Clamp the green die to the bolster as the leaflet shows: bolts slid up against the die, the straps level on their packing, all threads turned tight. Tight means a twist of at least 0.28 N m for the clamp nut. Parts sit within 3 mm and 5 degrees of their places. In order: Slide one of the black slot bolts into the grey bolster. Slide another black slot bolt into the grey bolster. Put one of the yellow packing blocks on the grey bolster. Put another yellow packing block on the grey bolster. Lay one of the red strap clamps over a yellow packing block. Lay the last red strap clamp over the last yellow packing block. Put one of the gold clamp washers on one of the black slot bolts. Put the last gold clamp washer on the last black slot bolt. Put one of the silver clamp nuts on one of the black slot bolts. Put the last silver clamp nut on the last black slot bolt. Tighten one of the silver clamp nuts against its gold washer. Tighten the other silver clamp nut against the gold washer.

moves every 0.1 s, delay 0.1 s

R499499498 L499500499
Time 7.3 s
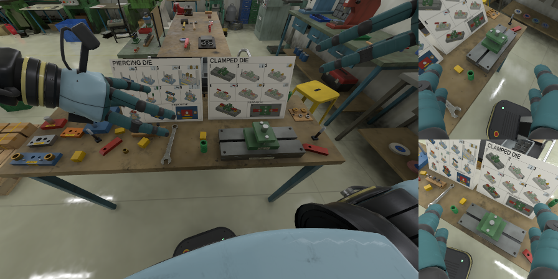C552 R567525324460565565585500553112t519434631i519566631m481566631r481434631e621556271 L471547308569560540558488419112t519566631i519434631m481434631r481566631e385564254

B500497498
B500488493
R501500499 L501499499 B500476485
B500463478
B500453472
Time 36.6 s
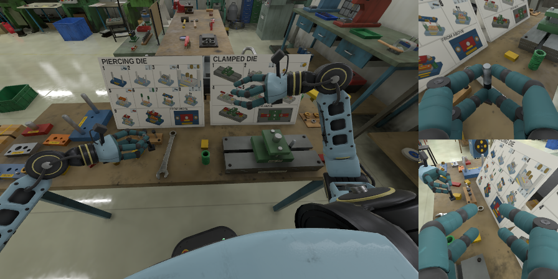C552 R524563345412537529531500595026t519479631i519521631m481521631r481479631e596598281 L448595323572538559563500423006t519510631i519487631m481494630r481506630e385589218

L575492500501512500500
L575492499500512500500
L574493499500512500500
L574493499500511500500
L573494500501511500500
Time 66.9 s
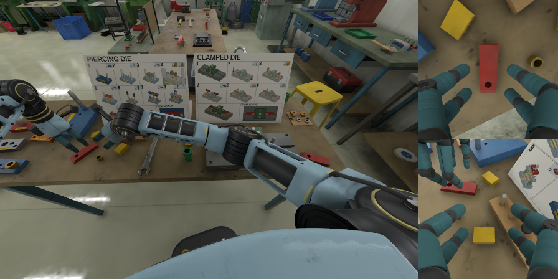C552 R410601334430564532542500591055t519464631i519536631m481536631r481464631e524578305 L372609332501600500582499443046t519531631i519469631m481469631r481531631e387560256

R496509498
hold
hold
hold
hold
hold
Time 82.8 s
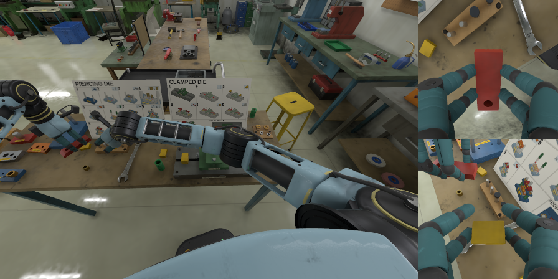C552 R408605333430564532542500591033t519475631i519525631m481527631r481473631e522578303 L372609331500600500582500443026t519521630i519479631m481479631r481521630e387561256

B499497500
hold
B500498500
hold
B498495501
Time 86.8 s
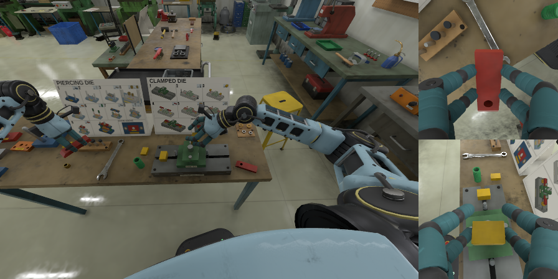C552 R489605335423564507509500600033t519475631i519525631m481527631r481473631e599578297 L372609331500600500582500443026t519521630i519479631m481479630r481521630e386561256

R553555502500494500500
R550554502500494500500
R538546500500495499500
R525536499
R512522499
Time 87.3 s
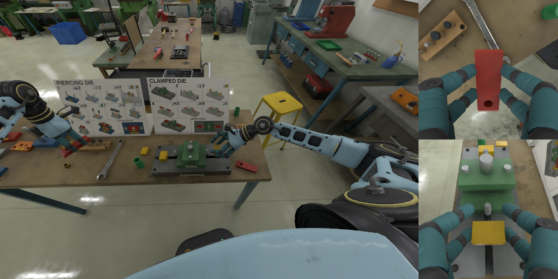C552 R510628336423563500500500600033t519475631i519525631m481527631r481473631e609576286 L372609331500600500582500443026t519521630i519479631m481479630r481521630e386561256

hold
hold
hold
hold
R499502499
R498505499
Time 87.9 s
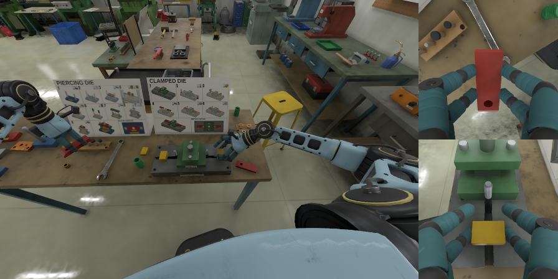C552 R513634336423564499499500600033t519475631i519525631m481527631r481473631e609578285 L372609331500600500582500443026t519521630i519479631m481479630r481521630e386561256

R498507499
R500506499
hold
R501501499
hold
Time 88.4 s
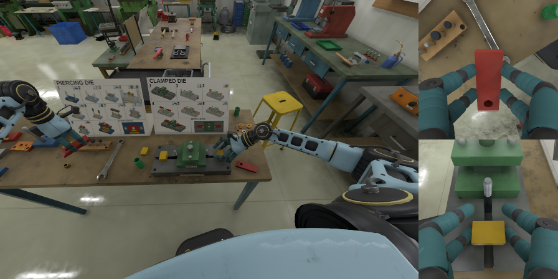C552 R512636336423564499499500600033t519475631i519525631m481527631r481473631e608579285 L372609331500600500582500443026t519521630i519479631m481479630r481521630e386561256

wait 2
Rt500490500i500510500m500470487r500530487
Rm500471487r500529487
Rm500473488r500527488
Rm500474489r500526489
Rm500475490r500525490
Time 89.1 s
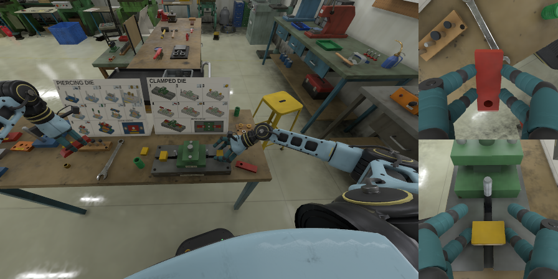C552 R512636336423564499499500600051t519466631i519533631m481527631r481473631e608579286 L372609331500600500582500443026t519521630i519479631m481479630r481521630e386561256

Rm500477491r500524491
Rm500478491r500522491
Rm500479492r500521492
Rm500480493r500519493
Rm500482494r500518494
Rm500483495r500517495
Rm500484495r500516495
Rm500486496r500514496
Rm500487496r500513496
Rm500488497r500512497
Rm500490498r500510498
Rm500491498r500509498
Rm500492499r500508499
Rm500494499r500506499 Li500526488r500473487
Rm500495499r500505499
Rm500496499r500504499
Rm500498500r500503500
Rm500499500r500501500
Rm500500501r500501500
Rm500501500r500499500
Rm500502500r500498500
Rm500502500r500497500
Rm500504500r500496500
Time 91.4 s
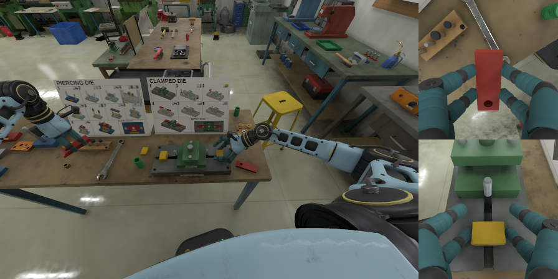C552 R512636336423564499499500600053t519465631i519534631m481531631r481470631e608579286 L372609331500600500582500443026t519521630i519479631m481479630r481521630e386561256

Rm500504500r500496500
hold
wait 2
R501489498m500501500 L508499499500495500500
R503479498500501498500i500499500m500499500r500500501 L517500499500488500500
R516476494500505489500t500506499i500490498m500490499r500510499 L532502500500477500500
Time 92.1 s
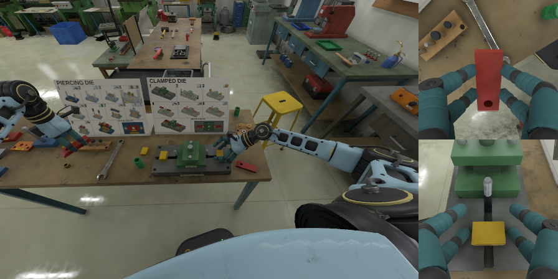C552 R512636336423564499499500600053t519465631i519534631m481534631r481466631e608579286 L372609331500600500583500444026t519521630i519479631m481479630r481521630e386561256

R533483489499509477500t500503500i500497500m500497500r500503500 L545504501500467500500
R551498484497515465500t500509499i500486498m500487498r500514498 L557506501500458500500
R563511482495519456500t500500501i500502501m500502501r500498501 L565507501500452500500
R567519482492521453500 L569507502500449500500
R564520485491520455500r500494501 L570508503500448500500
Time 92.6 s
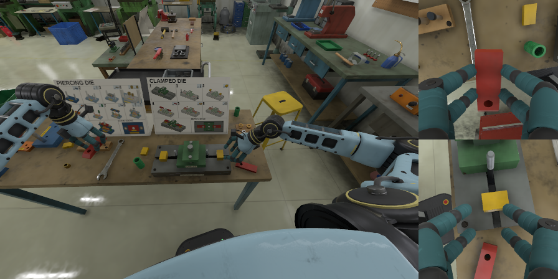C552 R527632331450586506513501599037t519472630i519525630m481525630r481475630e614567284 L391612332500600500599500489026t519521630i519479631m481479630r481521630e387564256

R551516488491517463500 L570508503500448500500
R537512491493512473500 L569508503500447499500
R521506494495507484500 L569508502500447499500
L569508502500447499500
L569508502500448500500
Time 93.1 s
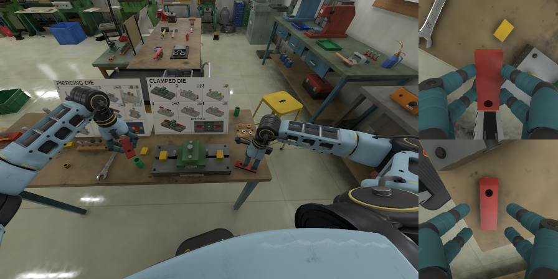C552 R548638327497600501536500593045t519469631i519531631m481531631r481469631e613568285 L420616333500600500579500561026t519521630i519479631m481479630r481521630e393570262

R501500499500500499500 L569508502500449500500
R500500499 L565507502500451500500e536516521
L558507501500456499500
L543510500500467499500
L527512500500479500500
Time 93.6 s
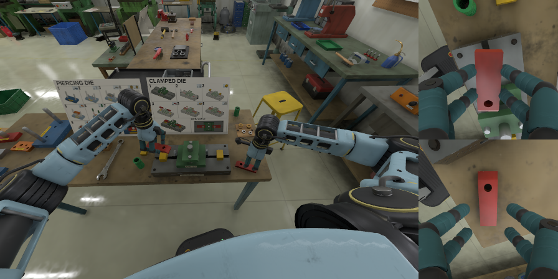C552 R549639326500600500537500593045t519469631i519531631m481531631r481469631e612569286 L448620334500600499518501598026t519521630i519479631m481479630r481521630e407577271

L513510499500489500500
hold
hold
hold
hold
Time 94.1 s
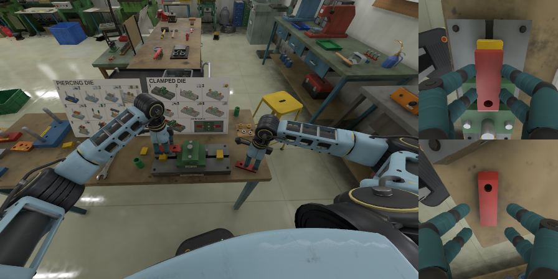C552 R548639326500600500537500593045t519469631i519531631m481531631r481469631e612569286 L455624335500600499498501600026t519521630i519479631m481479630r481521630e412579273

hold
hold
R499500498 L497499498
R498500498
L497499498
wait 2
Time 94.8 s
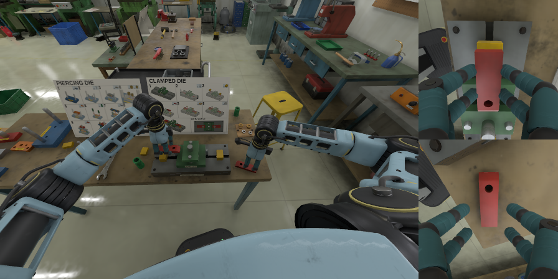C552 R548639326500600500537500593045t519469631i519531631m481531631r481469631e612569286 L455624335500600499498501600026t519521630i519479631m481479630r481521630e412579273

hold
L499501499501500499500
L498505499
L498507499502500499500
L499509499
L499511499
L499514498
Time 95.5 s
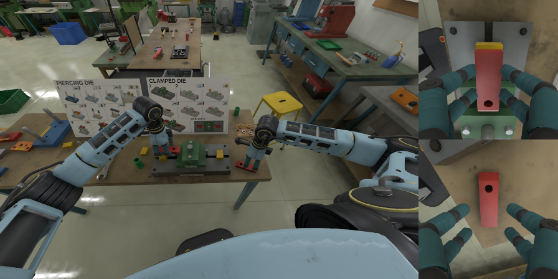C552 R548639326500600500537500593045t519469631i519531631m481531631r481469631e612569286 L454626335501600501498499600026t519521630i519479631m481479630r481521630e411580272

L499516498
L500516499
L500513499
L500508499
L499504498
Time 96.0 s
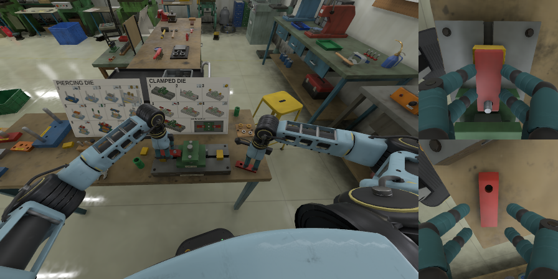C552 R548639326500600500537500593045t519469631i519531631m481531631r481469631e612569286 L454633335501600501498499600026t519521630i519479631m481479630r481521630e412583271

L499501498
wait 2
L499500499t500492498i500514495m500514495r500485495
Lt500501500i500501500m500501500r500501500
Lt500502500i500498500m500498500r500502500
Lt500504500i500496500m500496500r500504500
Lt500506500i500493500m500493500r500506500
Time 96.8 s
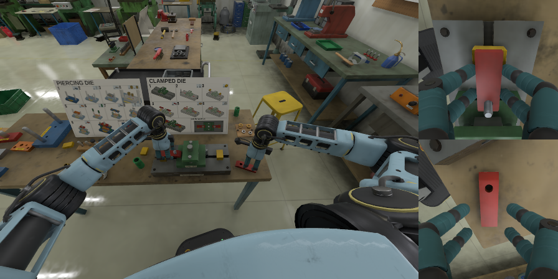C552 R548639326500600500537500593045t519469631i519531631m481531631r481469631e612569286 L454634335501600501498499600030t519523631i519478631m481478631r481523630e411583271

Lt500506500i500492500m500493500r500506500
Li500495500
hold
hold
hold
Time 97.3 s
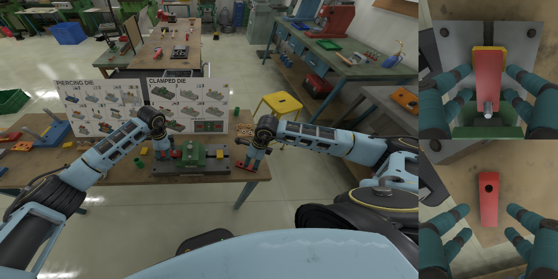C552 R548639326500600500537500593045t519469631i519531631m481531631r481469631e612569286 L454635335501600501498499600044t519530630i519470631m481470631r481530630e411583270

R499508499 L500490499
R499516500 L498479498
R499524500500499499500 L488469495
R499525500 L474467491
R499524499 L454475485
R499520499t500506500i500494500m500494500r500506500 L438485481
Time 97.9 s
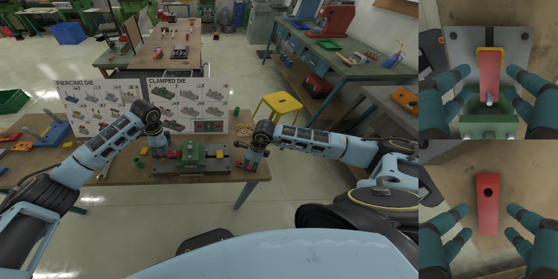C552 R548646327500600500536500593045t519469631i519531631m481531631r481469631e610572287 L451626334501600501498499600044t519530630i519470631m481470631r481530630e408580270

R499513499t500512500i500488500m500488500r500512500 L429493478
Rt500512500i500487500m500487500r500512500 L429496478
Rt500503499i500495499m500495499r500505499 L441498481
Rt500508496i500487495m500487495r500513495 L457498486
Rt500515494i500476490m500476490r500523491 L476499492
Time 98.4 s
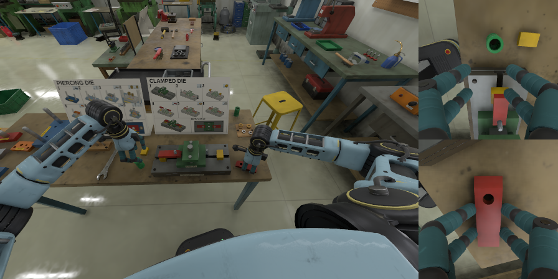C552 R548651327501600500536500593029t519478632i519523632m481523632r481478632e610574287 L425622327501600502498498600044t519530630i519470631m481470631r481530630e392577257

Rt500519493i500471487m500471487r500528488 L489499496
Rr500527488
Ri500473488
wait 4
L501500499
R500498499
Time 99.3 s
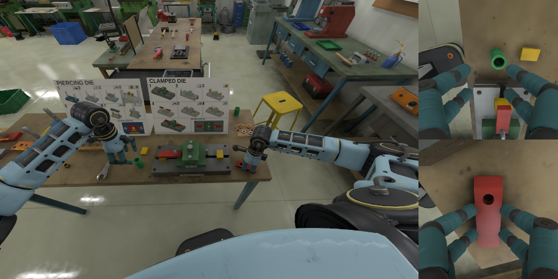C552 R548651327501600500536500593026t519479630i519521631m481521631r481479631e609574287 L418622325501600501498499600044t519530630i519470631m481470631r481530630e389576254

hold
hold
R499488499
R497476500500499500500
R487459502500497500500
R477447504500494500500
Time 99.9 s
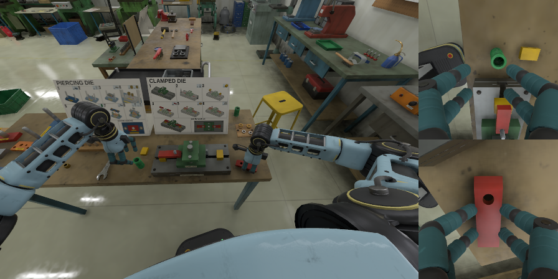C552 R548648327500600500535500593026t519479630i519521631m481521631r481479631e610573287 L419622325501600501498499600044t519530630i519470631m481470631r481530630e389576254

R463441507500490500500
R454443509500487500500
R444450510500485500500
R438458512500484500500
R433472512500482500500
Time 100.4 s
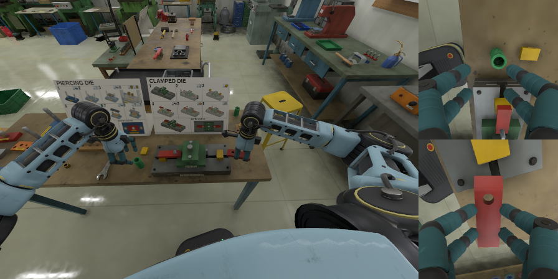C552 R533627330500600500522500598026t519479630i519521631m481521631r481479631e601575296 L419622325501600501498499600044t519530630i519470631m481470631r481530630e389576254

R434486512500482500500
R447502509500486500500
R465511506501491501500
R483511502501495501500
R494506500
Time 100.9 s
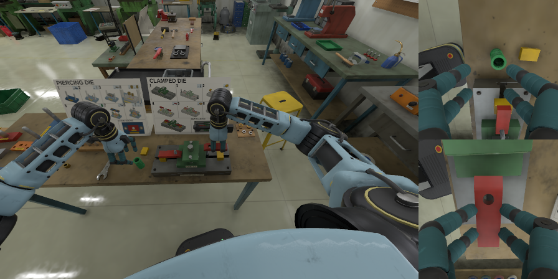C553 R509622335501600499500501600026t519479630i519521631m481521631r481479631e580579309 L419622325501600501498499600044t519530630i519470631m481470631r481530630e390576253

hold
hold
hold
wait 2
R501499498
hold
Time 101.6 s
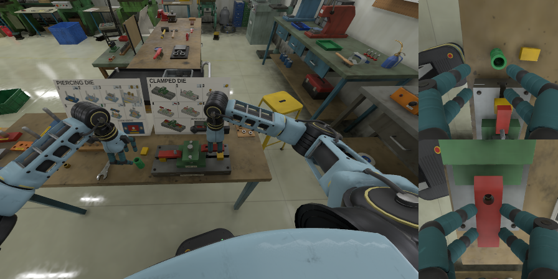C552 R507624336500600500498500600026t519479630i519521631m481521631r481479631e578580309 L419622325501600501498499600044t519530630i519470631m481470631r481530630e389576253

hold
R501499499
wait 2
R501502500
R502506500
R502510500t500517494i500472487
R501513499
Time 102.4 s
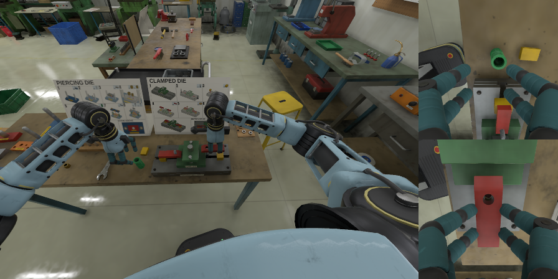C552 R507625336500600500498500600026t519479630i519521631m481521631r481479631e578580309 L419622325501600501498499600044t519530630i519470631m481470631r481530630e389576253

R500517499
R500519498
R501517499
R501512499
R501506499
